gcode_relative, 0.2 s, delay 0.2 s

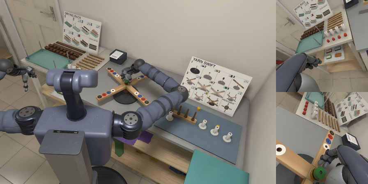R 566 -184 138, 0 -1 -100, 75 67 -1, 37, tips 15 21 124, 24 72 125, 6 73 125, -10 40 64, -22 39 58. L 380 372 243, 0 0 -100, -100 0 0, 96, tips 15 12 123, 21 -106 124, 4 -106 125, -13 -107 122, -28 -104 102. Base. Camera -444 -218 1009, 72 -4 -69, 1 -100 7

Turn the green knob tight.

T1 G91 G1 X-0.4 Y0.3 Z-0.3 A0.3 B0.0 C19.3 S25.6
T1 M100 (thumb) 0.0 1.3 0.0
T1 M100 (index) 0.0 -1.9 0.0
T1 M100 (middle) 0.0 -1.4 0.0
